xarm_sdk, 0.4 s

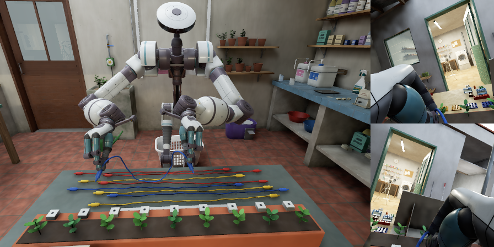R 903 -276 221, 64 13 -76, 75 -31 58, 0, tips 20 47 153, 25 69 155, 8 54 88. L 901 29 240, 59 -9 -80, -76 -37 -53, 0, tips 20 -47 153, 25 -69 155, 9 -54 88. Base. Camera 1457 -15 602, -92 5 -39, 5 100 0
right.set_servo_cartesian([902.8, -275.8, 220.6, 142.6, -17.3, 80.5])
right.set_gripper_position(0)
right.move_thumb(20.4, 47.0, 152.9)
right.move_index(24.7, 68.6, 155.0)
right.move_middle(8.5, 54.5, 88.4)
left.set_servo_cartesian([901.4, 29.2, 239.7, -146.6, -16.6, -74.8])
left.set_gripper_position(0)
left.move_thumb(20.5, -47.0, 153.2)
left.move_index(25.2, -68.7, 154.7)
left.move_middle(8.6, -54.2, 87.8)
base.move(0.0, 0.0, 0.0)

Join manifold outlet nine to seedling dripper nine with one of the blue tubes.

right.set_servo_cartesian([911.0, -233.6, 227.8, 156.4, -28.5, 76.8])
right.move_thumb(21.3, 52.0, 151.2)
right.move_index(25.4, 63.7, 153.5)
right.move_middle(8.4, 54.5, 88.6)
left.set_servo_cartesian([937.8, -48.5, 247.5, -159.1, -26.4, -72.6])
left.move_thumb(22.3, -53.3, 151.5)
left.move_index(26.1, -62.3, 152.6)
left.move_middle(8.6, -54.2, 88.8)
base.move(0.1, 0.1, 0.0)
